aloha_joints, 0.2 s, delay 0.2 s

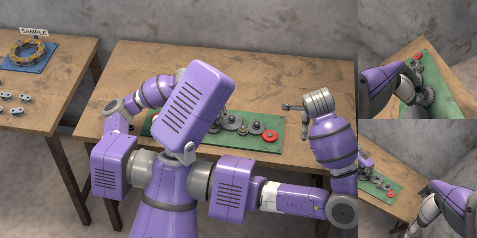R joints 84 102 8 118 111 -102 30, 320 -364 307, 0 0 -100, 100 0 0, 96, tips 15 -12 123, 21 106 124, 4 106 125, -13 107 122. L joints 103 26 -56 109 80 -81 -2, 473 -34 70, 0 0 -100, -24 97 0, 16, tips 15 -30 124, 24 -61 125, 6 -62 125, -10 -43 56. Torso joints 298. Base. Camera -677 -317 1390, 63 23 -74, 28 -96 -6
[1.800, 0.462, -0.977, 1.902, 1.390, -1.417, -0.040, 0.17, 0.015, -0.030, 0.124, 0.024, -0.061, 0.125, 0.006, -0.062, 0.125, -0.010, -0.043, 0.056, 1.460, 1.783, 0.147, 2.068, 1.933, -1.779, 0.528, 1.00, 0.015, -0.012, 0.123, 0.021, 0.106, 0.124, 0.004, 0.106, 0.125, -0.013, 0.107, 0.122, 0.298, 0.000, 0.000, 0.000]

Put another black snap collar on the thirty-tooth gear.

[1.776, 0.470, -0.986, 1.907, 1.374, -1.400, -0.051, 0.02, 0.016, -0.045, 0.119, 0.023, -0.053, 0.123, 0.005, -0.053, 0.122, -0.010, -0.042, 0.056, 1.459, 1.784, 0.148, 2.068, 1.934, -1.778, 0.529, 1.00, 0.015, -0.012, 0.123, 0.021, 0.106, 0.124, 0.004, 0.106, 0.125, -0.013, 0.107, 0.122, 0.298, 0.000, 0.000, 0.000]
